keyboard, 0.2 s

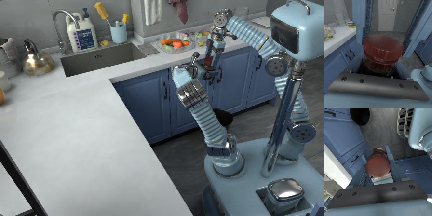R 223 560 1147, -17 98 12, 32 17 -93, 63. L 233 623 1166, 82 22 53, 50 19 -85, 73. Camera 695, -3 60 80, 100 5 0

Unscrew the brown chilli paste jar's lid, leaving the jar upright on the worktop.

R> a1 r2 i3 q23 l3 x10 L> x10
